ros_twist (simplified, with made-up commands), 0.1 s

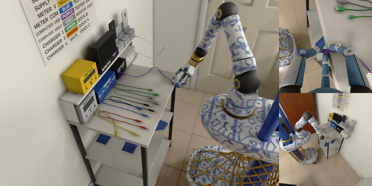R 417 -170 821, 41 55 -73, 80 -60 0, 19, tips 0 -16 146, 18 10 147, -14 8 147. Base. Camera 180 912 1749, 31 -67 -67, -92 -38 -4

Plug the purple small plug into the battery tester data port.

twist: {linear: {x: 0.000, y: 0.000, z: 0.000}, angular: {x: 0.00, y: 0.00, z: 0.00}}
gripper: {position: 0.012}
thumb: {thumb_x: 0.000, thumb_y: 0.011, thumb_z: 0.000}
index: {index_x: 0.000, index_y: 0.000, index_z: 0.000}
middle: {middle_x: 0.012, middle_y: -0.007, middle_z: 0.000}
cmd_vel: {linear: {x: 0.000, y: 0.000}, angular: {z: 0.00}}
